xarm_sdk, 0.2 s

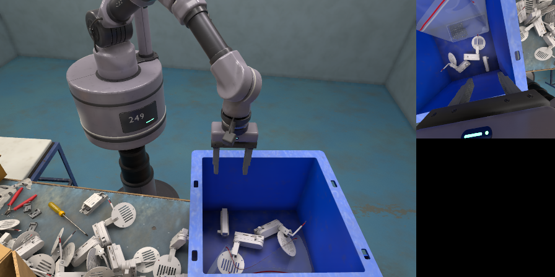R 592 56 290, 1 0 -100, -63 -78 -1, 67. Camera 972 -331 860, -59 47 -65, 61 79 2
arm.set_servo_cartesian([592.2, 55.6, 289.8, -179.7, -0.3, -38.7])
arm.set_gripper_position(517)

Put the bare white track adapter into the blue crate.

arm.set_servo_cartesian([592.2, 55.5, 312.5, -180.1, 0.1, -38.7])
